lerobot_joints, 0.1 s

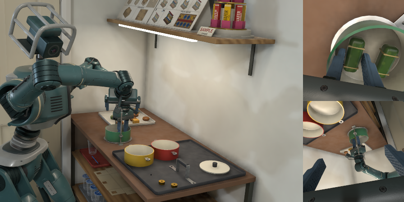R joints -51 146 60 102 -17 55 111, 399 -9 290, -22 68 -70, -95 -30 0, 110. L joints 43 98 -64 129 -98 70 1, 282 396 34, -1 -1 -100, -54 -84 2, 31. Torso joints 367. Base. Camera 842 -1462 725, -21 94 -26, 97 23 5
{"right_j1.pos": -51.4, "right_j2.pos": 145.9, "right_j3.pos": 60.3, "right_j4.pos": 101.5, "right_j5.pos": -17.3, "right_j6.pos": 55.4, "right_j7.pos": 111.0, "right_grip.pos": 100, "left_j1.pos": 43.2, "left_j2.pos": 98.1, "left_j3.pos": -64.3, "left_j4.pos": 128.9, "left_j5.pos": -97.7, "left_j6.pos": 70.0, "left_j7.pos": 0.8, "left_grip.pos": 28, "t1.pos": 367.3, "forward.pos": 0.0, "left.pos": 0.0, "turn_left.pos": 0.0}

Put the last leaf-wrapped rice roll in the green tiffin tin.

{"right_j1.pos": -51.4, "right_j2.pos": 145.9, "right_j3.pos": 60.3, "right_j4.pos": 101.5, "right_j5.pos": -17.3, "right_j6.pos": 55.4, "right_j7.pos": 111.0, "right_grip.pos": 100, "left_j1.pos": 46.8, "left_j2.pos": 101.0, "left_j3.pos": -58.7, "left_j4.pos": 131.2, "left_j5.pos": -91.6, "left_j6.pos": 76.5, "left_j7.pos": -0.1, "left_grip.pos": 65, "t1.pos": 367.3, "forward.pos": 0.1, "left.pos": -0.1, "turn_left.pos": 0.0}
